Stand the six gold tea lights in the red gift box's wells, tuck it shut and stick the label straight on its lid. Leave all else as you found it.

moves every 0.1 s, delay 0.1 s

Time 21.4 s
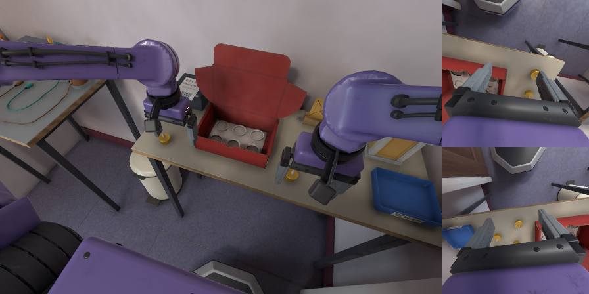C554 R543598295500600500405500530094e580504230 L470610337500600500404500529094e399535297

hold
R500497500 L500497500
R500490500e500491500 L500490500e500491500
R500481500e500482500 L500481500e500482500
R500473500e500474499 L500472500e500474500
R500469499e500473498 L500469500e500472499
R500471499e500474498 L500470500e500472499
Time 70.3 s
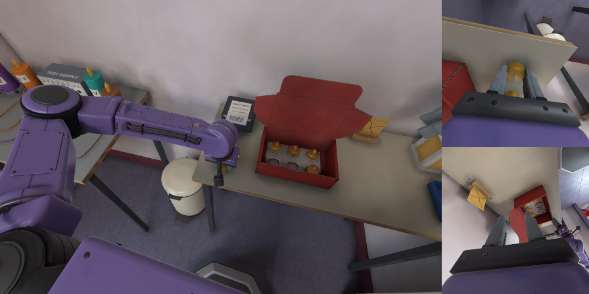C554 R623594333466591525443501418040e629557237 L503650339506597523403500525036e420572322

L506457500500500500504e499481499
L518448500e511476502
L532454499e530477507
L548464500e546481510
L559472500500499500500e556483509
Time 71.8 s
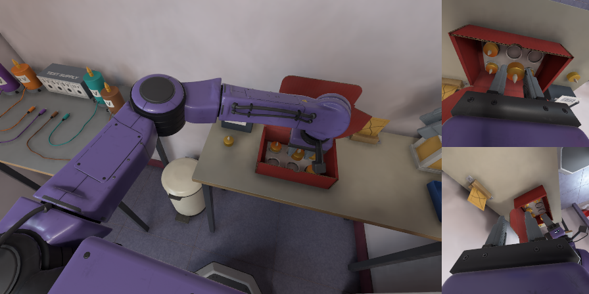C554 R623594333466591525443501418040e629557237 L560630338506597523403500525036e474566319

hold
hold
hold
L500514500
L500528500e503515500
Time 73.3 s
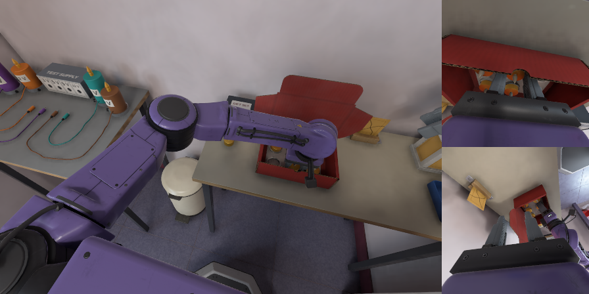C554 R623594333466591525443500418040e629557237 L561648338506597523403500525036e477576318

hold
L500500500500500500510
hold
hold
L499500500
L498488499
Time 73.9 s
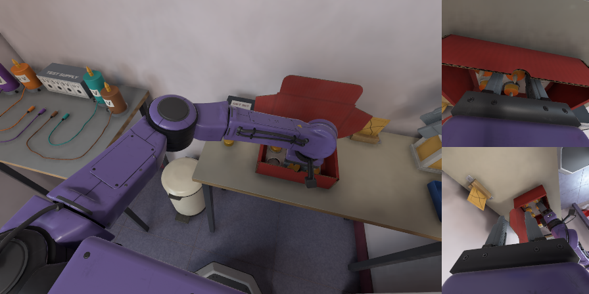C554 R623594333466591525443500418040e629557237 L561649338506597523403500525046e477576318

L497468496
L491453497e488473506
L481453502e478474509
L468464511500500501505e467481512
L456476520e456487514
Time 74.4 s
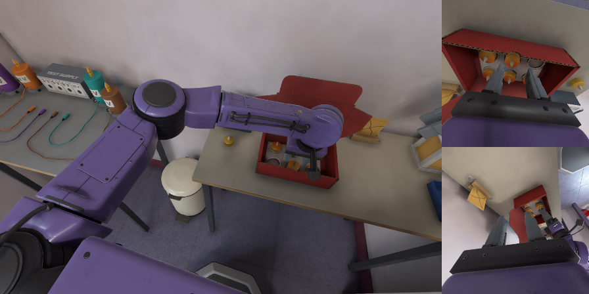C554 R623594333465591525443501418040e629557237 L556633338506597524403500525051e469567322

L449485526e451491513
L445490529499499500503e447493511
L445494529499499500505e449498508
L445498528e449500505
L444504528500500501500e450504502
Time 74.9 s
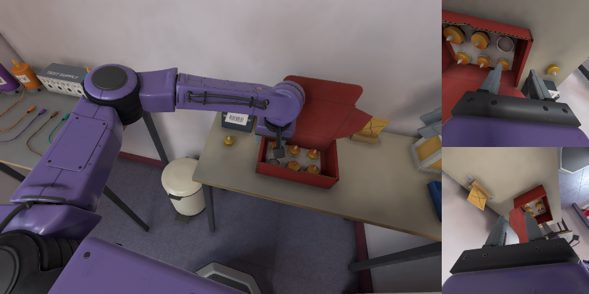C554 R623594333466591525443500418040e629557237 L533629350507597524403501524056e447564326

L442512528e449508499
L444517526e454510497
L451520522e459511495
L463519518e472513496
L475520515e482513497
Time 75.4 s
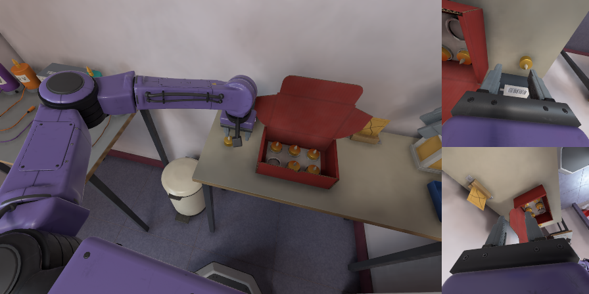C554 R623594333466591525443500418040e630557237 L511635360506597524403500524056e428568324

L485517511
hold
L497504502
hold
hold
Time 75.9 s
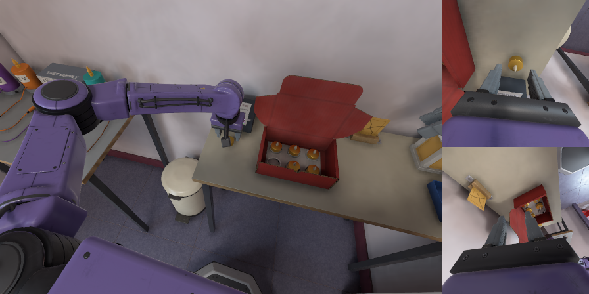C554 R623594333466591525443500418040e629557237 L507640363506597524403500524056e426571324

hold
L501514504
L502527508
L502533508
L501527507
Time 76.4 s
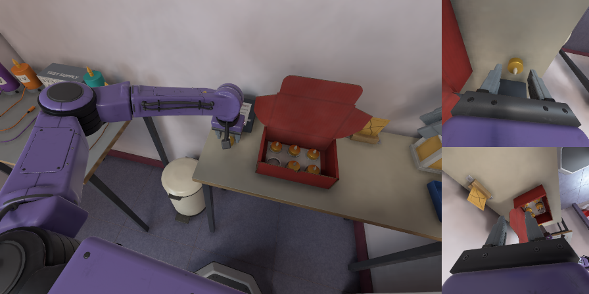C554 R623594333466591525443501418040e629557237 L507646365505597523403500524056e428574325

L501515504
hold
L500501500
hold
hold
L500500500500500500474
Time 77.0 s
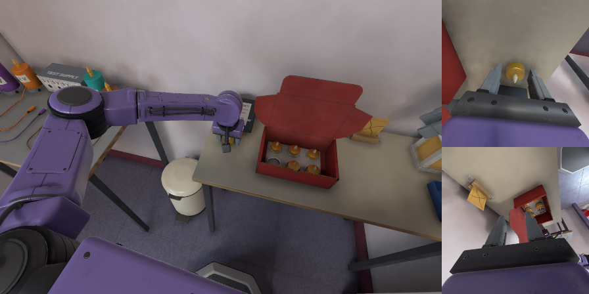C554 R623594333466591525443501418040e629557237 L508650366506597524403500524056e429575325

hold
hold
hold
L500496499e497503499
L500476498500500500493
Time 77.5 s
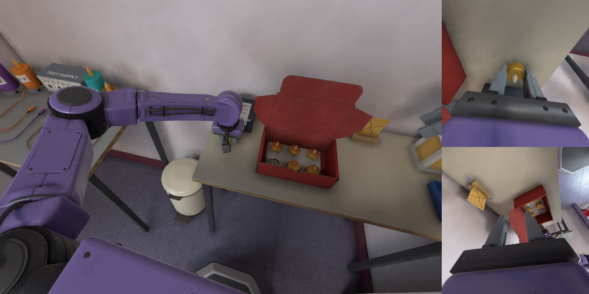C554 R623594333466591525443500418040e629557237 L508650366506597524403500524036e429575325

L501455495500500500504
L510446490
L522452482e513478502
L537466474
L548477470
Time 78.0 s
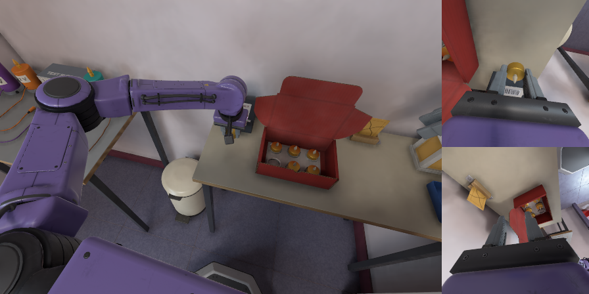C554 R623594333466591525443501418040e630557237 L512634362506597524403500524036e431567325

L553486467e544488503
L555490467e548492501
L556494466e549495498
L555498467e551496495
L544504473e542502495
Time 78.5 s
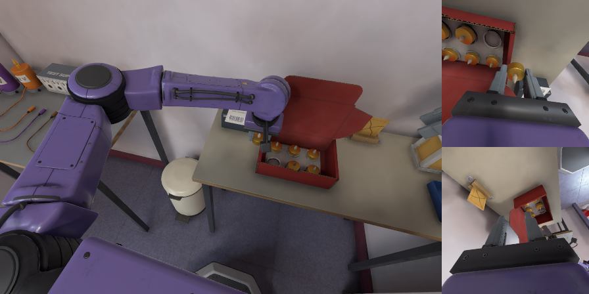C554 R623594333466591525443501418040e629557237 L535628348505597523403499524036e452563325

L530508481
L515508490
hold
hold
hold
